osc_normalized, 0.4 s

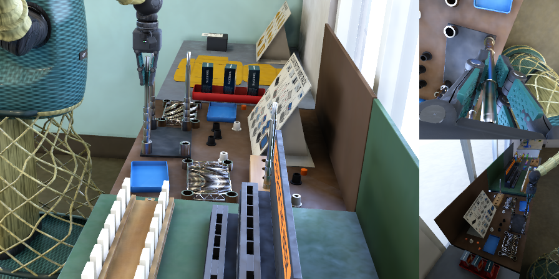R 519 -256 255, 0 0 -100, -98 -19 0, 12. Base. Camera 1044 -1877 753, -18 91 -38, 98 21 5

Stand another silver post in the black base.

[0.002, -0.001, -0.169, 0.000, 0.000, 0.000, 0.99, 0.000, 0.000, 0.000]
